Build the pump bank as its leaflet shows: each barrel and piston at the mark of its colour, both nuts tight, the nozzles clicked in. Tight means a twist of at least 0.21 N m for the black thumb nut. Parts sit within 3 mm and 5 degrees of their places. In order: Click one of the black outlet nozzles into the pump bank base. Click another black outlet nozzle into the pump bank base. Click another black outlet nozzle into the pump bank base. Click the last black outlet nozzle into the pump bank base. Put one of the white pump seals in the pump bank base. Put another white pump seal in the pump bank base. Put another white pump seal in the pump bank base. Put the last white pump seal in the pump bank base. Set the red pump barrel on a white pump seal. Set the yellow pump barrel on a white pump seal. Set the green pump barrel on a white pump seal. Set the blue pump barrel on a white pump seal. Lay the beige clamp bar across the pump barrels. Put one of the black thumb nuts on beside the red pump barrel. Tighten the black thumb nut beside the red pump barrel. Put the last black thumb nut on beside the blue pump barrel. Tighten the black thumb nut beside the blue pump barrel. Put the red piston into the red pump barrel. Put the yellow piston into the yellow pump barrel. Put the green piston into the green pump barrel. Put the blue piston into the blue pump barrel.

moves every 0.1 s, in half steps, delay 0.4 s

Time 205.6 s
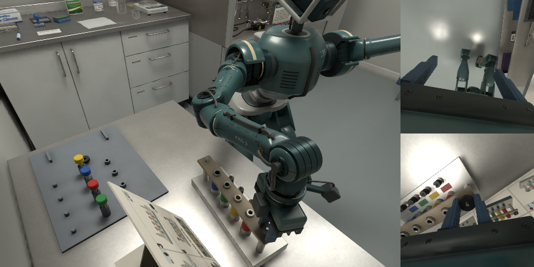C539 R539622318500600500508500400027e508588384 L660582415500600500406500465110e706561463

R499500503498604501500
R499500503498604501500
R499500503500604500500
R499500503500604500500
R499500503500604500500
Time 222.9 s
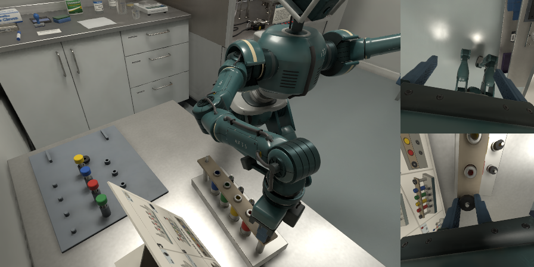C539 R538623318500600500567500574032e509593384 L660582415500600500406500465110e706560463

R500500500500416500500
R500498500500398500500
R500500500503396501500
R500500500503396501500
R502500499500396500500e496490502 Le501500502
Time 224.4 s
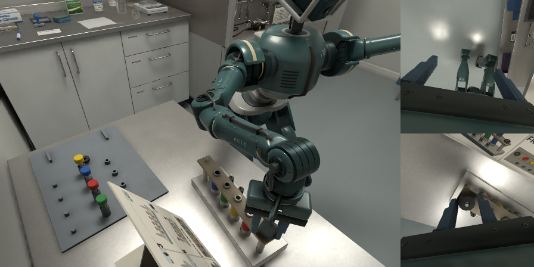C539 R538622318500600499402500517038e508590384 L660582415500600500406500465110e706560463

R500500500502396499500
R500500500501396502500e500494500
R500500500501396502500
R500500500500396500500
R500500500500396500500
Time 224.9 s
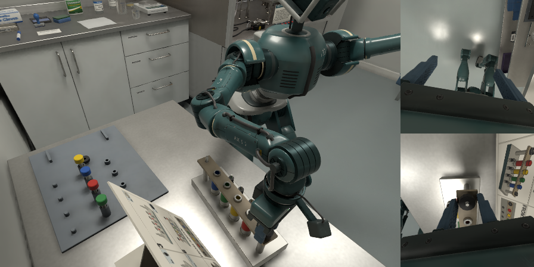C539 R538622318500600499432499427038e508589385 L660582415500600500406500465110e706560463

R500500500500396500500e496494502
R500500500503396501500
R500500500501396502500
R500500500500396500500
R500500500500396500500
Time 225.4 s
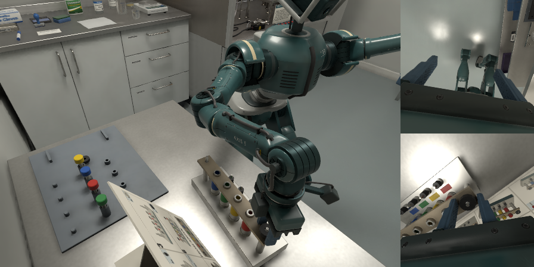C539 R538622318500600499524499403038e507589385 L660582415500600500406500465110e706560463

R500500500502396499500e500494500
R500500500503404501500
R500500500500440500500
hold
hold
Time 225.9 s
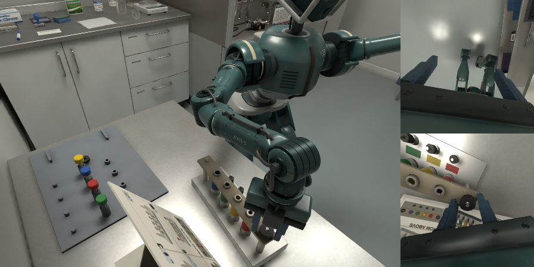C539 R538622318500600499595500468038e507588385 L660582415500600500406500465110e706560463

hold
R500500500500500500462
hold
hold
hold
hold
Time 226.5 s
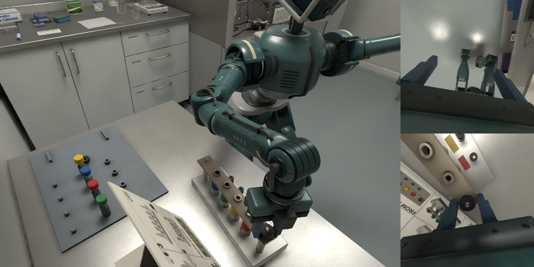C539 R538622318500600499599500514038e507587385 L660582415500600500406500465110e706560463

hold
R500500500500524500500
R500500500500568500500
R500500500498598501500
R500500500498606501500e498494501
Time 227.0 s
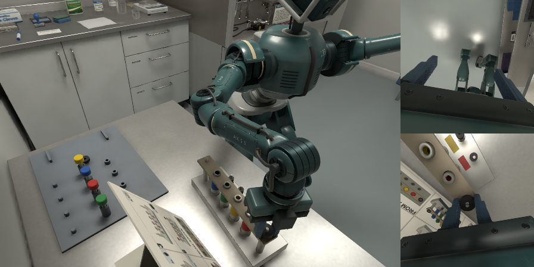C539 R538622318500600499599500514027e507587385 L660582415500600500406500465110e706560463

R500500500498606501500
R500500500498606501500
R498500501498606501500
R498500501497606499500
R498500501497606499500
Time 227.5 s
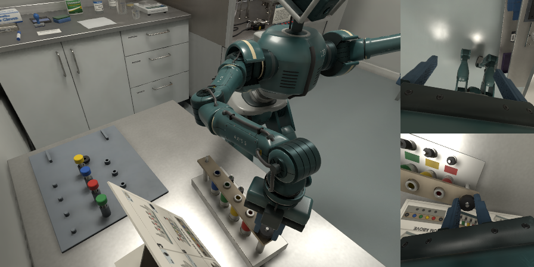C539 R538622318500600499582500443027e507587385 L660582415500600500406500465110e706560463

R498500501498606501500
R498498501498606501500e498496501
R498498501498606501500
R498498501498606501500
R499498503498606501500
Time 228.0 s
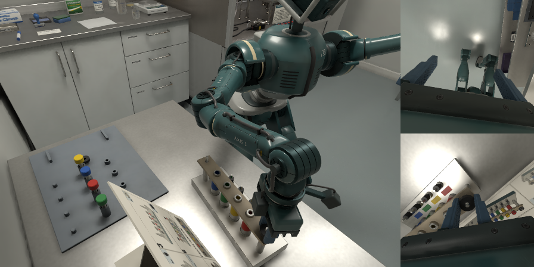C539 R539623318500600499495499400027e508588385 L660582415500600500406500465110e706560463

R499498503498606501500
R499498503498606501500
R499498503498606501500e495500504
R499498503498606501500
R499498503498606501500
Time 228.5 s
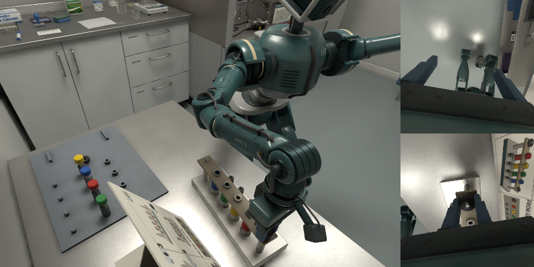C539 R538623318500600500412500452027e508589384 L660582415500600500406500465110e707560463

R499498503498606501500
R501498502498606501500
R501498502498606501500e500498500
R501498502497606499500
R501498502497606499500
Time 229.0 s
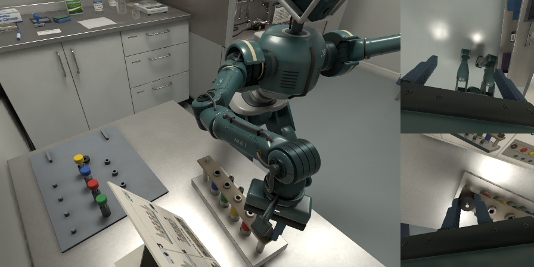C539 R538623318500600499413500549027e508590384 L660582415500600500406500465110e706560463

R501498502497582499500
R501498502498540501500
R501498502500512500500
hold
hold
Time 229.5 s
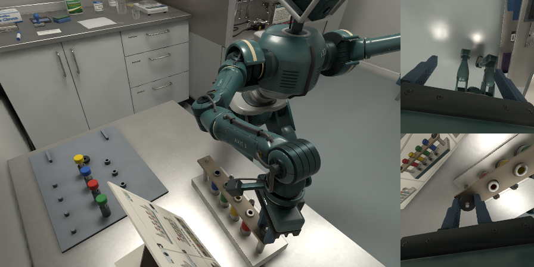C539 R538623318500600500492500600027e509591384 L660582415500600500406500465110e706560463

R501498502500502500515
R501498502500502500513
hold
hold
R500488500
R500464500
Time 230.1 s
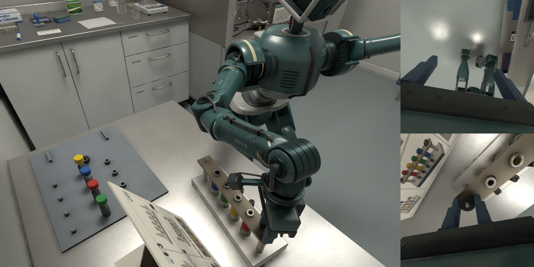C539 R538623318499600499502501600030e509591384 L660582415500600500406500465110e706560463

R491448504500498500500
R474446514500494500500e482468508
R449456528500490500500e449464524
R427470543500486500500
R413486549502484499500
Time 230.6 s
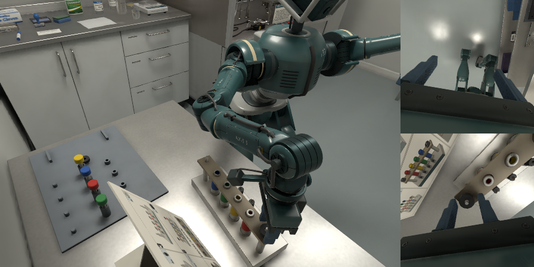C539 R538619318499600499503501600040e509590384 L660582415500600500406500465110e706560463

R409498551502482499500
R410506553500482500500
R408510554500480500500
R407512552503480501500
R409512551503480501500
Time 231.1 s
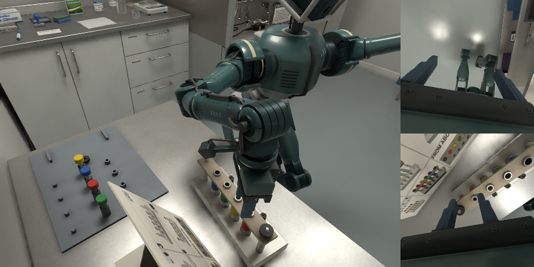C539 R523609327500600499492501600040e495585391 L660582415500600500406500465110e706560463

R409510551502478499500
R407510552500478500500
R409512551500478500500
R410512553502478499500
R410512553503478501500
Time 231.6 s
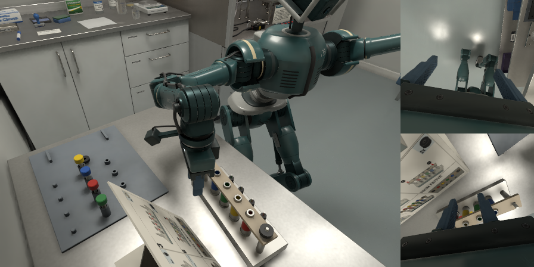C539 R497612341499600499474501596040e476588407 L660582415500600500406500465110e706560463

R409512551501476502500
R408510549500476500500
R407510552500478500500e481504550
R409512551501478502500e484508547
R409512551501478502500e488508541
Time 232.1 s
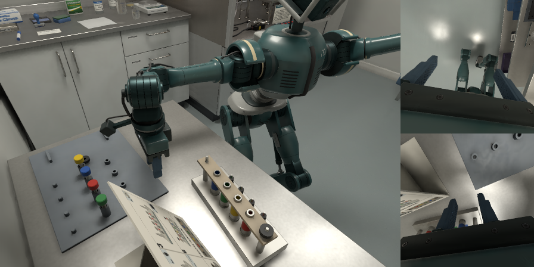C539 R472615356500600499453501588040e465590426 L660582415500600500406500465110e706560463

R409512551500480500500e493502536
R409512551500480500500
R409514551501480502500
R409516551501480502500
R411524550500482500500
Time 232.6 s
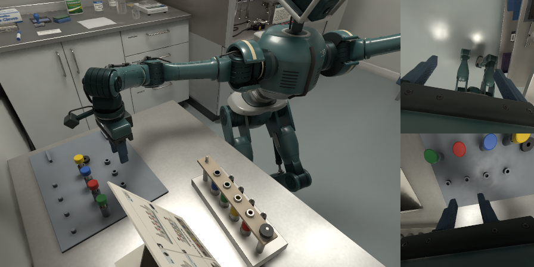C539 R446618370499600499435500576040e460591440 L660582415500600500406500465110e706560463

R414534548500482500500
R426546541501486502500
R449560528501490502500
R472564515
R487558506500498500500
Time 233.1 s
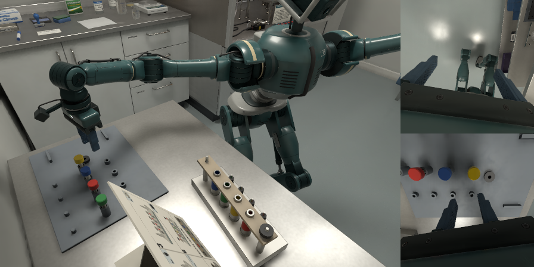C539 R421623384500600499422501563040e459590446 L660582415500600500406500465110e706560463

R498540501
R500516500
hold
hold
hold
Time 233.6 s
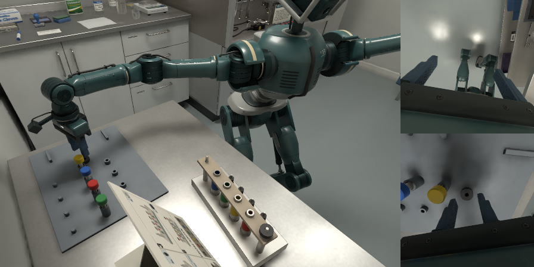C539 R408638391500600499417500556040e459591447 L660582415500600500406500465110e706560463

R503510501
R505520502
R504526500
R502526499
R500522500
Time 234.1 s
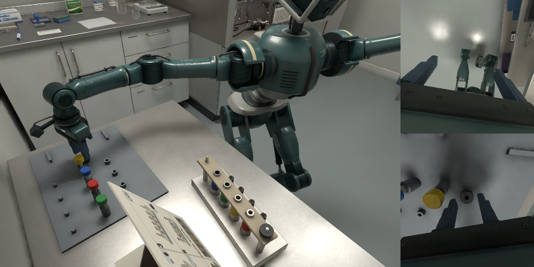C539 R408641391500600499417500556040e459592447 L660582415500600500406500465110e706560463

R500516500
R500508500
hold
hold
R500500500500500500460
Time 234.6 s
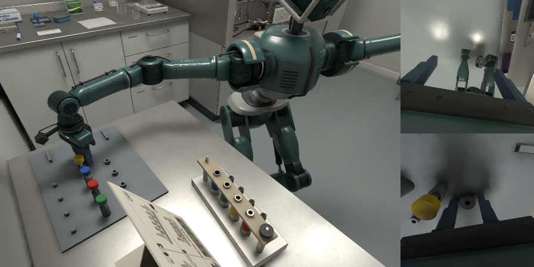C539 R409647391500600499417500556040e459593448 L660582415500600500406500465110e706560463

hold
hold
hold
hold
hold
R504488500500496500500
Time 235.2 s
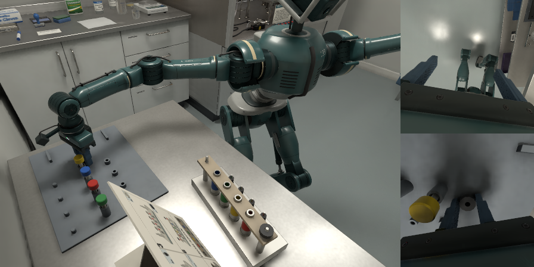C539 R409648391500600499417500556030e459593448 L660582415500600500406500465110e706560463

R513468499500492500500
R526458495500484500500
R541460492500472500500
R549468491500466500500e498502523
R550474490502464499500e498504519
R550478490502464499500e501502513
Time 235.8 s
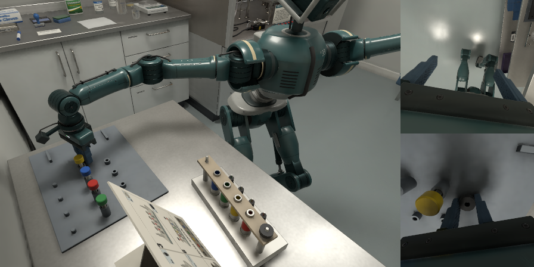C539 R410645391500600499416500554029e459592450 L660582415500600500406500465110e706560463

R550482490500464500500e500500513
R549486491499464498500e500504509
R546488490501464497500e501502506
R544488491502466499500
R545488492500466500500
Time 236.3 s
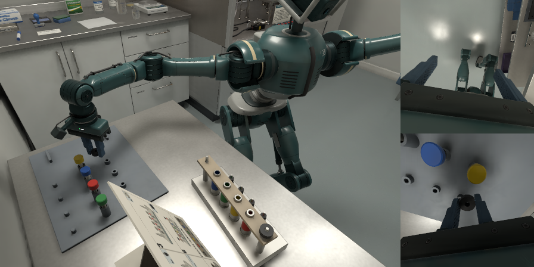C539 R423636388499600499403499525029e459592455 L660582415500600500406500465110e706560463

R545488492500464500500
R544488491502464499500
R544488491502464499500
R542488491500464500500
R541488492499466498500e500490500 Le500502500
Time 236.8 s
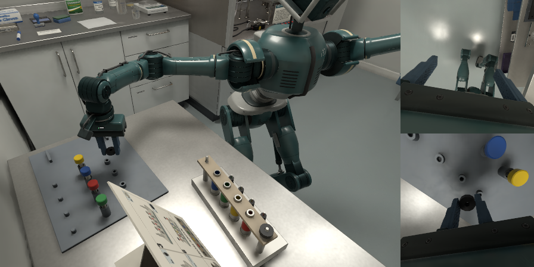C539 R436632386499600499400499491029e459592457 L660582415500600500406500465110e706560463

R541488492499466498500e500486496
R541488492500464500500
R541488490500464500500
R541490490502464499500
R541490492502464499500e501486493
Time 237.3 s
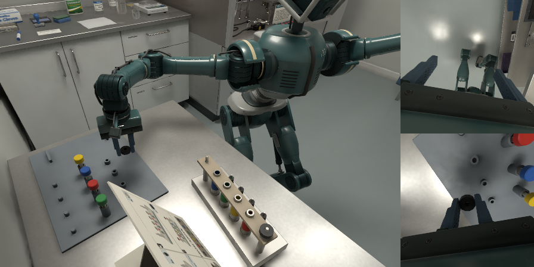C539 R448629384500600499409499458029e459591457 L660582415500600500406500465110e706560463

R541488492500466500500
R541488492500466500500
R542488491500464500500
R542488491502464499500
R542488491501464497500
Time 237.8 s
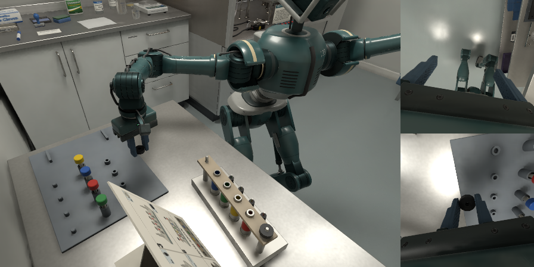C539 R459625381500600500429499429029e459588455 L660582415500600500406500465110e706560463

R542488491499464498500
R542488491500466500500
R544488491500466500500
R546488490500464500500
R547488492500464500500
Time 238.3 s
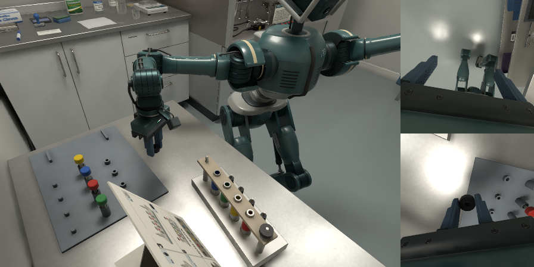C539 R471622379500600500457500410029e459588451 L660582415500600500406500465110e706560463

R547488492500464500500
R548488489502464499500
R550486488502466499500
R552486489500466500500
R555486490500464500500
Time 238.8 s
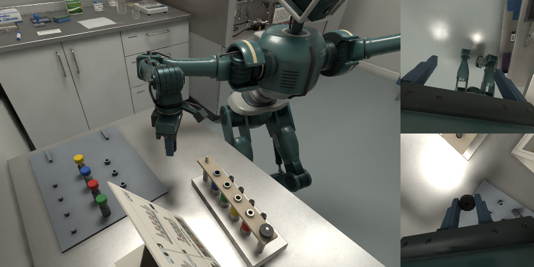C539 R484619376500600499490499400029e460588444 L660582415500600500406500465110e706560463

R559488488499464498500
R554496488499472498500
R547508492500482500500
R532510494
hold
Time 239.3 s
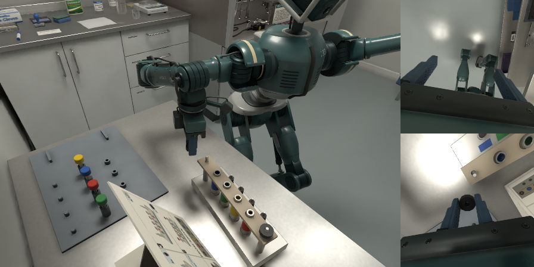C539 R498615374499600500525500403029e462589434 L660582415500600500406500465110e706560463

R502502499
hold
hold
R495506498
R491510495
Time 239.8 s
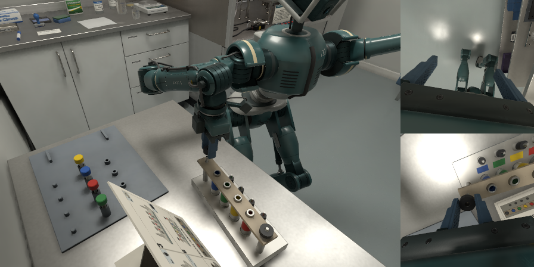C539 R508615371500600499539500408029e465590426 L660582415500600500406500465110e706560463

R494514496
R499516498500498500500
R500514500
R500516500
R498518501
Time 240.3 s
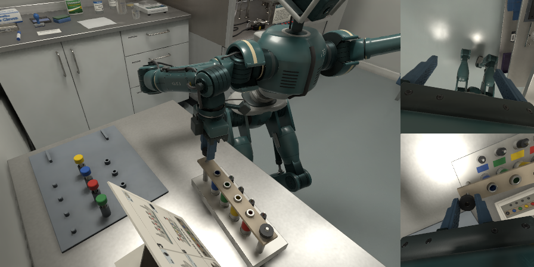C539 R507617371500600499539499408029e464590427 L660582415500600500406500465110e706560463

R498514501500508500500
R498508501500546500500
R498504501500584500500
R498502501500602500500
R498502501501606502500
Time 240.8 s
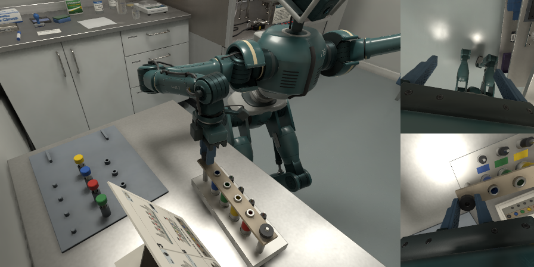C539 R507621371500600499540499408029e464590428 L660582415500600500406500465110e706560463

R498502501501608502500
R499502503500608500500
R499502503498606501500
R499502503498606501500
R499502503500606500500
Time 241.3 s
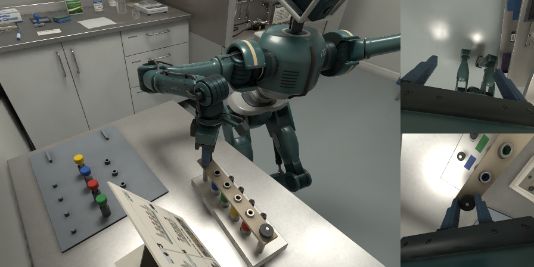C539 R508622370500600499468500405029e464590429 L660582415500600500406500465110e706560463

R499502503500606500500
R499502503500606500500
R499502503500606500500
R499502503500606500500
R499502503500606500500
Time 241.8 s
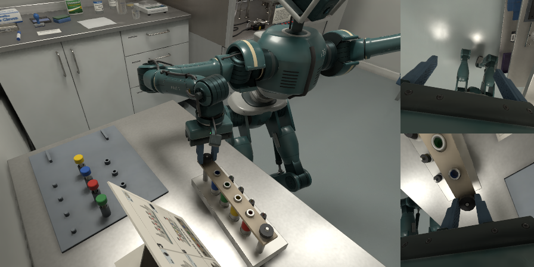C539 R508622370500600499403500476029e464589429 L660582415500600500406500465110e706560463

R499502503500606500500
R499502503500608500500
R501502502500608500500
R501502502500606500500
R500502500500606500500
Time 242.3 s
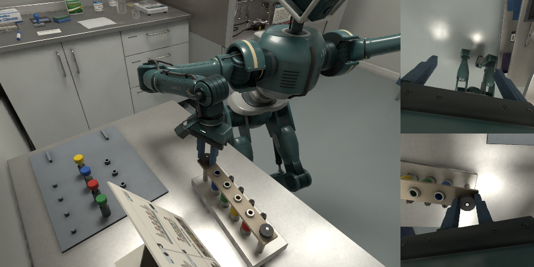C539 R507622370500600499428501569029e464589429 L660582415500600500406500465110e706560463

R500502500498598501500
R498502501498562501500
hold
hold
hold
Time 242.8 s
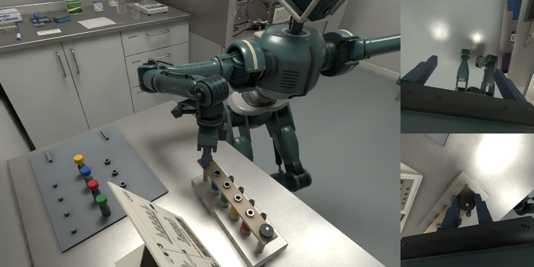C539 R507622371500600500520500598029e464589429 L660582415500600500406500465110e706560463

R500502500500500500515
R500502500500500500509
hold
hold
R500498500500476500500
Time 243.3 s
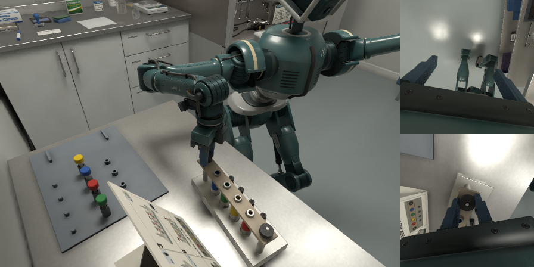C539 R507622371500600500546500589029e464589429 L660582415500600500406500465110e706560463

R500498500500434500500
R500500500500406500500
R500500500500398500500
R500500500502396499500
R500500500502396499500
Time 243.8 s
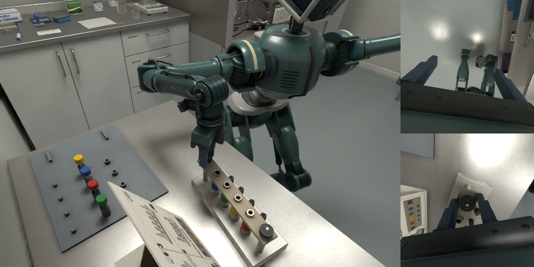C539 R507622371500600500539500592038e464589429 L660582415500600500406500465110e706560463

R500500500500396500500
R500500500500396500500
R500500500500396500500
R500498500502396499500
R500498500503396501500
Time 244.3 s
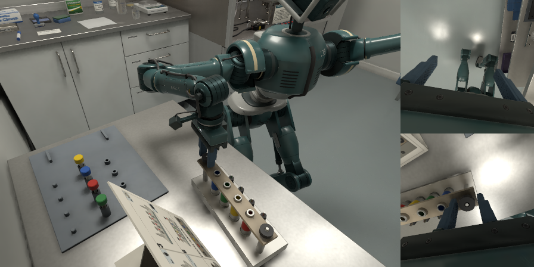C539 R507622371500600500448500585038e464589429 L660582415500600500406500465110e706560463

R500500500501396502500
R500500500500398500500
R500500500502398499500
R500500500502396499500
R500500500500396500500
